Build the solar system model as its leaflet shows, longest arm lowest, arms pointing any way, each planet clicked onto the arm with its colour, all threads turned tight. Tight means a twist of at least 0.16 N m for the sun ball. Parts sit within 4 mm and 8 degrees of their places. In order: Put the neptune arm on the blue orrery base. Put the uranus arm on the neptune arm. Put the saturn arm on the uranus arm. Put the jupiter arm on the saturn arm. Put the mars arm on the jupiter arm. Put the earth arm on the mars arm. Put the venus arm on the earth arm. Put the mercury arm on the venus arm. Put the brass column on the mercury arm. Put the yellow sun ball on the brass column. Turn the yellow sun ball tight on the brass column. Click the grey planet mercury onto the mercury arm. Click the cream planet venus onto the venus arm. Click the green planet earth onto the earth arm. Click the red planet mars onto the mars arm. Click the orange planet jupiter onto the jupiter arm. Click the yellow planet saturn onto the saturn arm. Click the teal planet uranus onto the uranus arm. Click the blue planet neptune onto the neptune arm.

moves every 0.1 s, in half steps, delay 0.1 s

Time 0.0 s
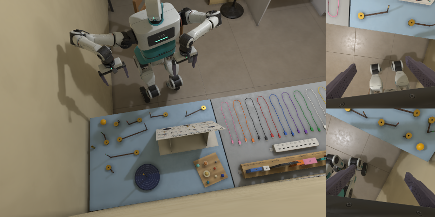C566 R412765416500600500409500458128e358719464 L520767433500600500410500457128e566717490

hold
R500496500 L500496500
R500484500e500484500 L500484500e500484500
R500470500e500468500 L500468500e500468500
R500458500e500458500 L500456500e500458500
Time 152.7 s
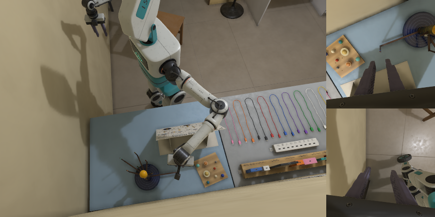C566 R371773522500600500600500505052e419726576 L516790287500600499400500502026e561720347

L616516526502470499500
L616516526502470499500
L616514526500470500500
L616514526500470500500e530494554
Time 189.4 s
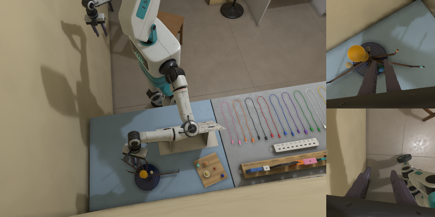C566 R371773522500600500600500505052e419726576 L444801285490592462403500525017e523753327

L500522500
L500518500
L497516502
L496514505
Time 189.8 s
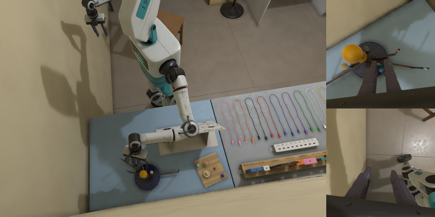C566 R371773522500600500600500505052e419726576 L444805285490592462403500525017e523754328

L496508505
hold
hold
hold
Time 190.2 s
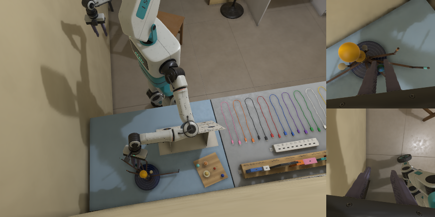C566 R371774522500600500600500505052e419726576 L443807286490592462403500525017e523754328

L500504500
L500506500
hold
hold
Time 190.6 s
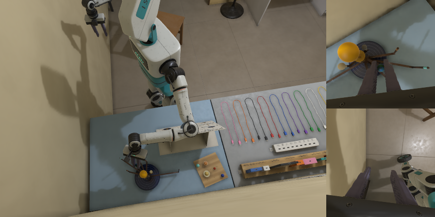C566 R371774522500600500600500505052e419726576 L443807286490592462403500525017e523754328

hold
L504496495
L507488493500500500510
L504490495500500500509
hold
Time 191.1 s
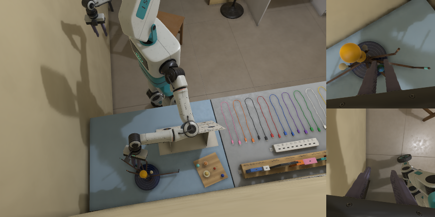C566 R371773522500600500600500505052e419726576 L444806285490592462403500525017e523753328

L500498500
hold
hold
L499498498
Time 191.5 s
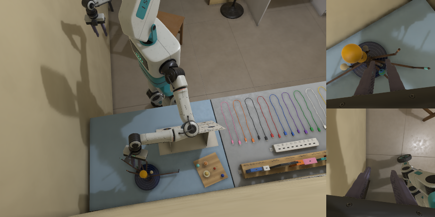C566 R371773522500600500600500505052e419726576 L444805285490592462403500525026e523753328

L498484494
L497470492
L498476494
L501492497
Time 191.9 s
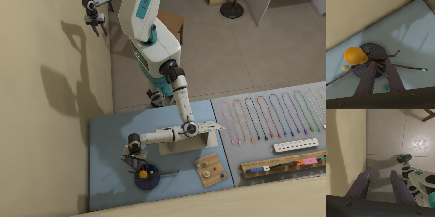C566 R371773522500600500600500505052e419726576 L444801284490592462403500525026e522752327

hold
L500500500500500500474
hold
hold
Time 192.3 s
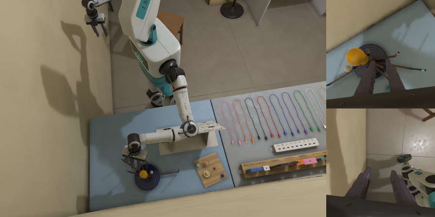C566 R371773522500600500600500505052e419726576 L444801284490592462403500525026e522752327

hold
hold
hold
hold
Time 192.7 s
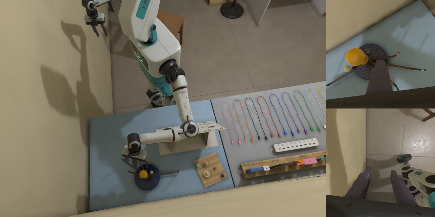C566 R371773522500600500600500505052e419726576 L444801284490592462403500525000e522752327

L498508504
L494514506
L496516505
L498514501
